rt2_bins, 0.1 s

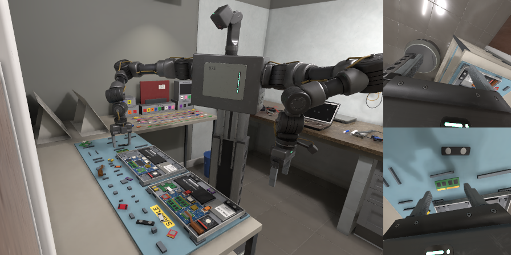R 313 -515 57, 0 0 -100, -91 41 0, 78. L 397 338 159, 0 0 -100, 97 -26 0, 110. Base. Camera 1182 363 570, -85 -42 -32, -46 89 5

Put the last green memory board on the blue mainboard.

0 127 127 126 128 128 127 74 128 128 128 128 128 128 0 128 128 128
